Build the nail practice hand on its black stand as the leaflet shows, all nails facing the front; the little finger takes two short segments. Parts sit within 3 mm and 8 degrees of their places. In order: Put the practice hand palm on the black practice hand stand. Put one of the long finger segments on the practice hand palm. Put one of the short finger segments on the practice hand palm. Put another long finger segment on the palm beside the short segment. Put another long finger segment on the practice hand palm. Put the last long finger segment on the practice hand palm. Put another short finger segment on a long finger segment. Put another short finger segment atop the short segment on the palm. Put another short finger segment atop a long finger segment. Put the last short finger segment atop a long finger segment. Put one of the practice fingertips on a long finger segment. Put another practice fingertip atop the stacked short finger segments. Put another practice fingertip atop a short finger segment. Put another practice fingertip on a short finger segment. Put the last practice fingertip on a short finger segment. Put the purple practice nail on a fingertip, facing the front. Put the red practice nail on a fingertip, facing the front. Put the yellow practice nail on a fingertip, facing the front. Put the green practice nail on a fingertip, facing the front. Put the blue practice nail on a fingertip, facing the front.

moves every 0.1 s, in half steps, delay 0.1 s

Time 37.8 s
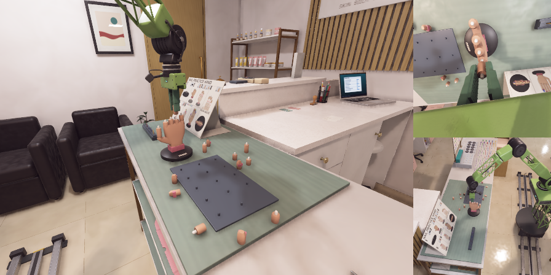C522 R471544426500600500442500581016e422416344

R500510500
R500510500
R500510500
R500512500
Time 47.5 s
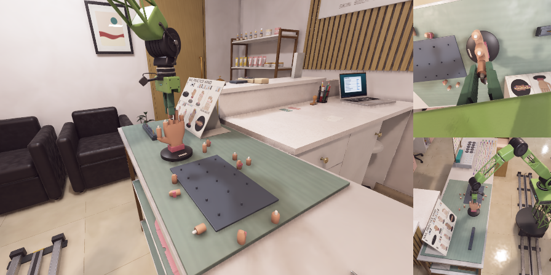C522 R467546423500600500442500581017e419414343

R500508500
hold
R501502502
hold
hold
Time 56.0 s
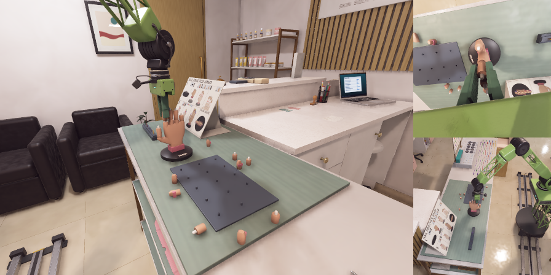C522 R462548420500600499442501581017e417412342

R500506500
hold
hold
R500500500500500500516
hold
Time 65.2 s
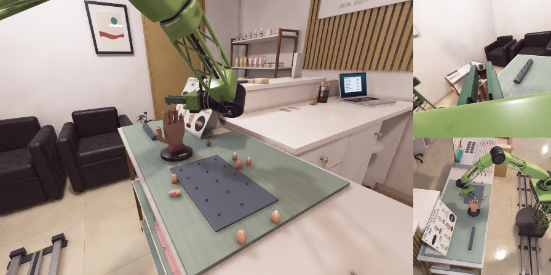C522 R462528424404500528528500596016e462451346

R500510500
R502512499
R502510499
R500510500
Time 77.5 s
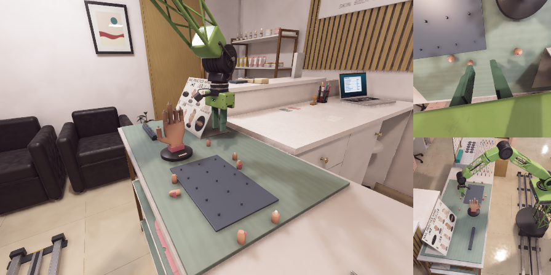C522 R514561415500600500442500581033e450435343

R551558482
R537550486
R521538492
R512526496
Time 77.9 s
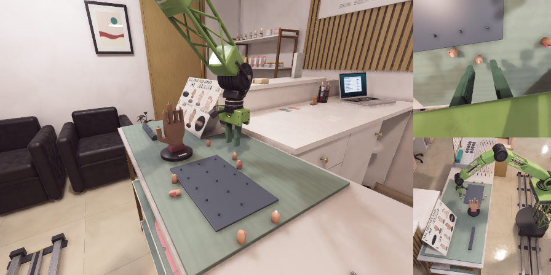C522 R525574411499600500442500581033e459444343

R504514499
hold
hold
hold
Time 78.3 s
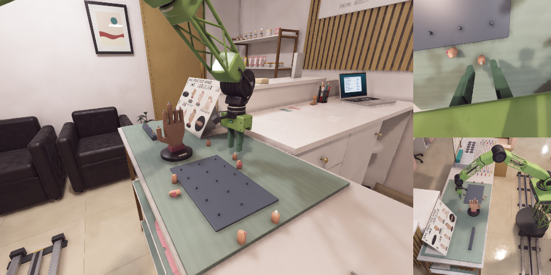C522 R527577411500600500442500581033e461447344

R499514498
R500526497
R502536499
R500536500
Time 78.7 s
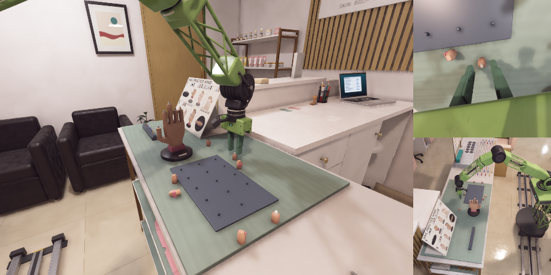C522 R527582410500600500442500581033e462449345

R500530500
R500520500
R500510500
hold
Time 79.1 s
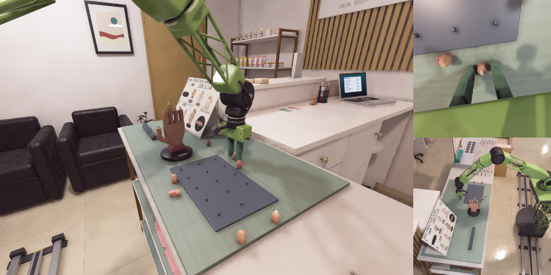C522 R527587410500600500442500581033e463452346

R500500500500500500467
hold
hold
hold
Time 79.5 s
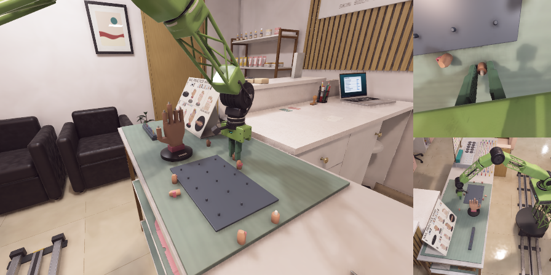C522 R527587410500600500442500581018e463452346

hold
hold
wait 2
R500476500
R496450501
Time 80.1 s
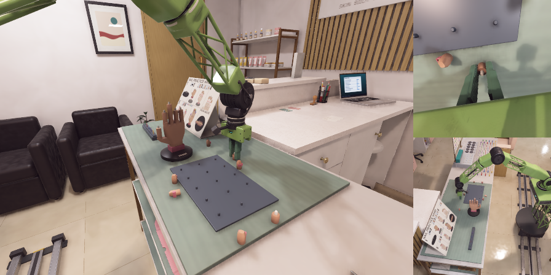C522 R527587410500600500442500581017e463452346

R473430507
R452426514
R435422519
R428424519
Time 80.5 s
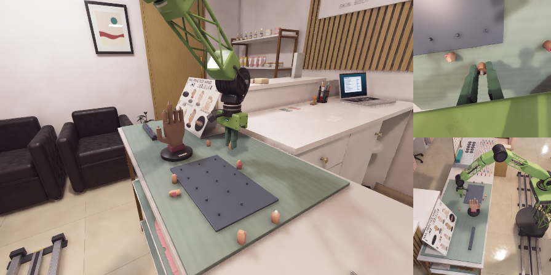C522 R520572412500600500442500581017e454439343

R424430521
R423432522
R421432524
R420432522
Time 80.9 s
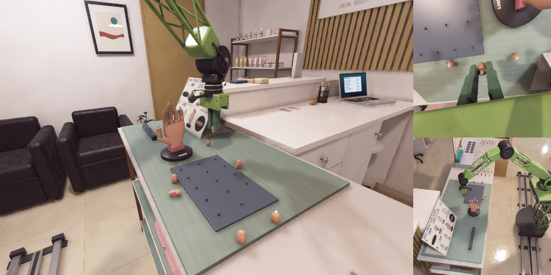C522 R506558417500600500442500581017e444430343

R422432521
R423432522
R426434523
R427440522
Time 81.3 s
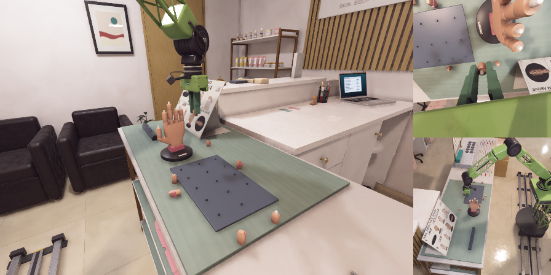C522 R486541422500600500442500581017e428417341

R437452518
R446468513
R462488509
R476502507
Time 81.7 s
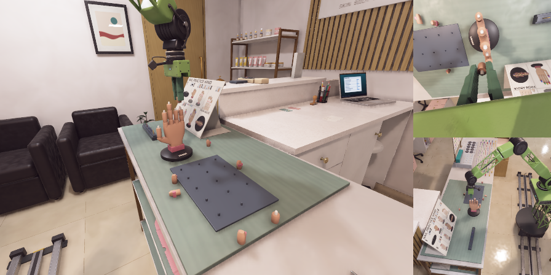C522 R473532426500600500442500581017e420412340

R491506504
hold
R500500500
hold
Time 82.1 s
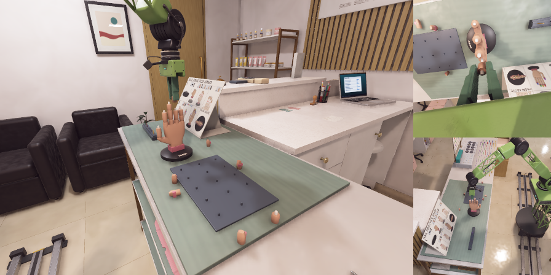C522 R471533426500600500442500581017e419412341

R500502500
R500504500
R500508500
R500512500
R500512500
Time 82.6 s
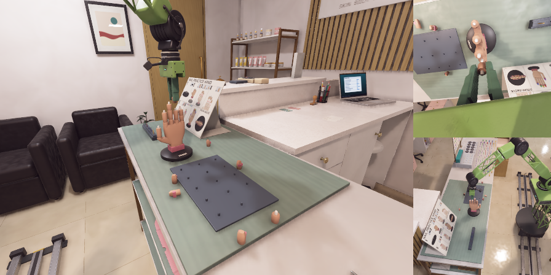C522 R471534426500600500442500581017e420412341

R500510500
R500510500
R500510500
R500510500
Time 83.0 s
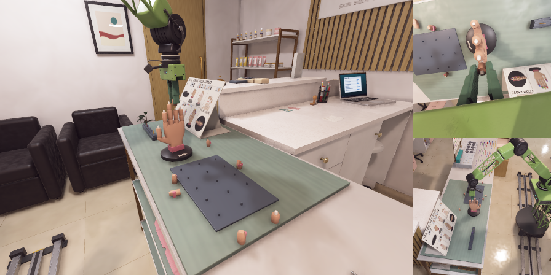C522 R471536426500600500442500581017e420413342

R500510500
R500510500
R500512500
R500510500
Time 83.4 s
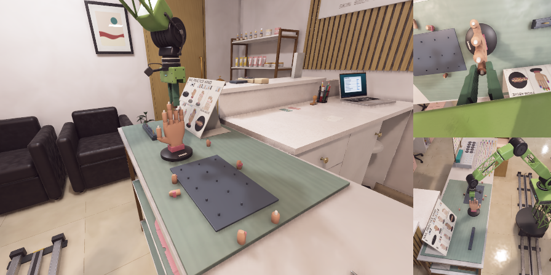C522 R471539426500600500442500581017e421414343

R500510500
R500510500
hold
R500500500
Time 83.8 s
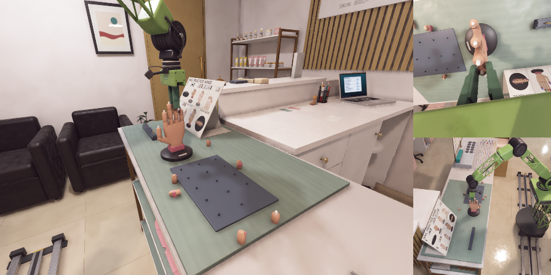C522 R471541426500600500442500581017e421415343

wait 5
R500500500500500500516
hold
hold
hold
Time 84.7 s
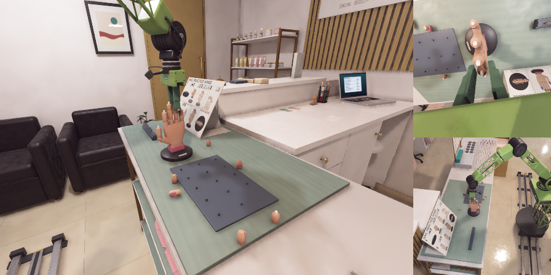C522 R471541426500600500442500581032e421415343

hold
hold
R502478499
R505452494
R516432477
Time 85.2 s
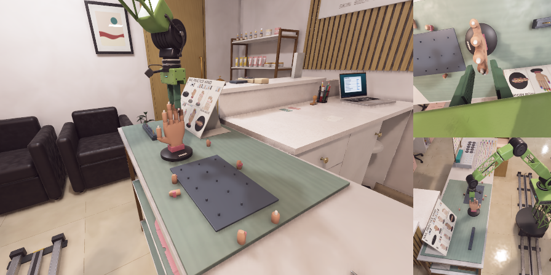C522 R472538426500600500442500581033e421414343

R528434460
R546462441
R556496427
R560526421
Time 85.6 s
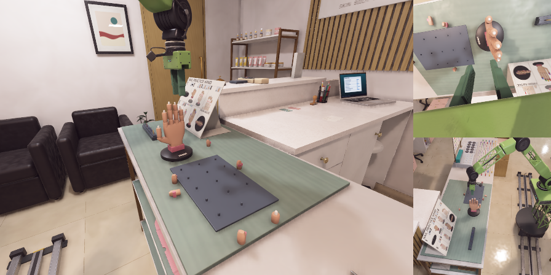C522 R481528414500600500442500581033e423407332

R558536423
R556540424
R558544425
R558544425
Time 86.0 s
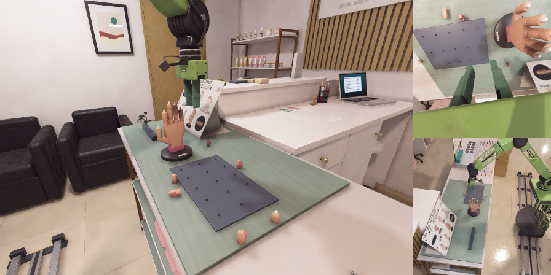C522 R493536397500600500442500581033e432407325

R556542424
R556542424
R558542425
R556544424
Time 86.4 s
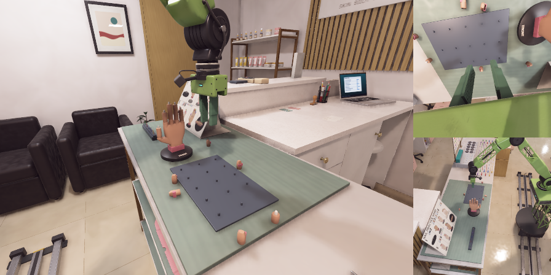C522 R504544383500600500442500581033e439408320

R556544424
R555544425
R556542427
R558540425
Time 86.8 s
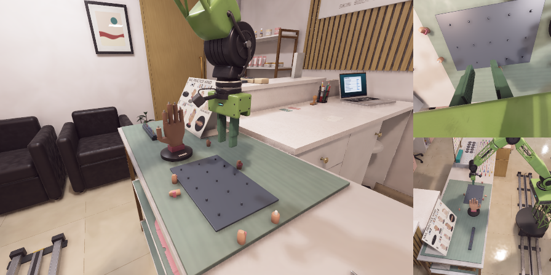C522 R516554366500600500442500581033e449411314

R556544424
R556546424
R555542425
R553544429
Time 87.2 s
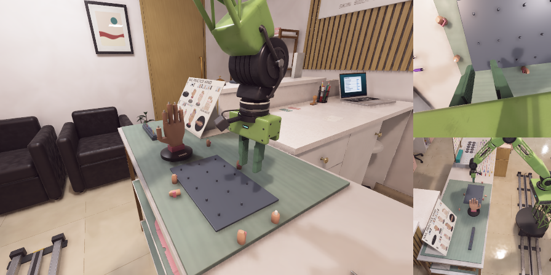C522 R528563350500600500442500581033e460416307

R550546436
R541542447
R530538459
R517532476
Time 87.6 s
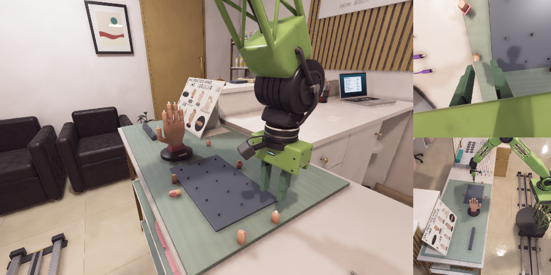C522 R539574336500600500442500581033e472423300

R509524489
R504512495
hold
R500500500
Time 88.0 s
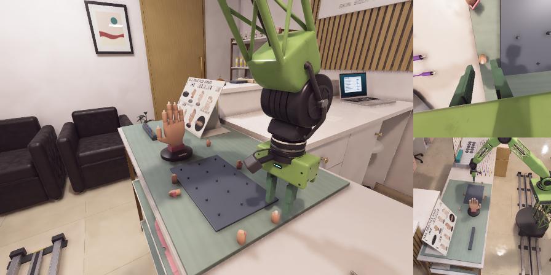C522 R540577334500600500442500581033e474425300

hold
R500504500
R497514500
R496526501
R497534502
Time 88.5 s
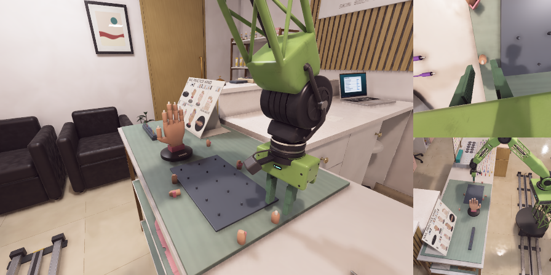C522 R540579334500600500442500581033e475427301

R498536501
R500532500
R500522500
R500510500
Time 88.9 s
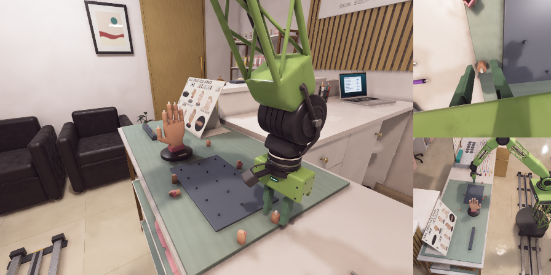C522 R539586334500600500442500581033e478431302

hold
hold
R500500500500500500467
hold
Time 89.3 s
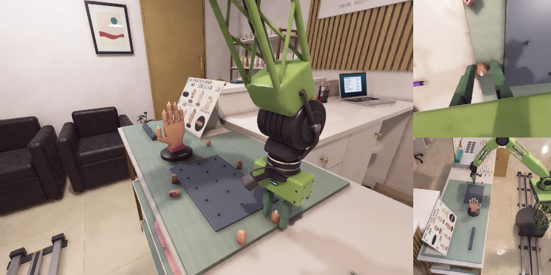C522 R539587334500600500442500581033e478431302

hold
hold
hold
hold
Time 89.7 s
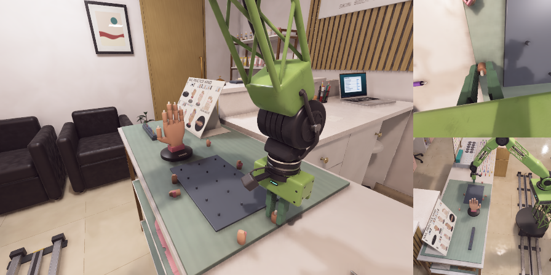C522 R539587334500600500442500581016e478431302

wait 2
R498474501
R493448505
R471434521
R444440539
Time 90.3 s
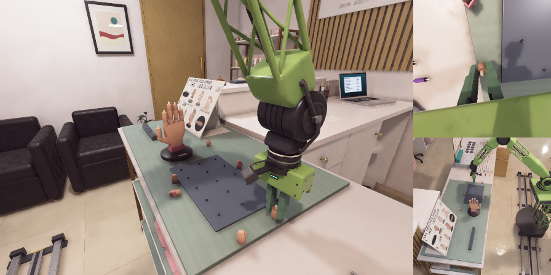C522 R538580335500600500442500581016e473425301

R426446554
R420450556
R418458557
R416458559
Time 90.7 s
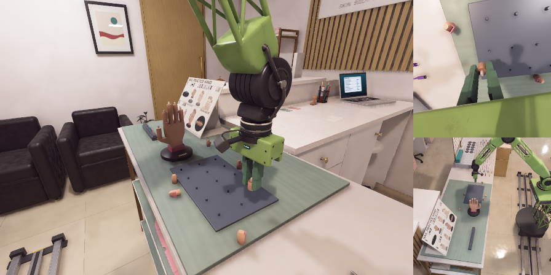C522 R522568347500600500442500581016e459415307

R416458559
R418458560
R422458562
R424458566
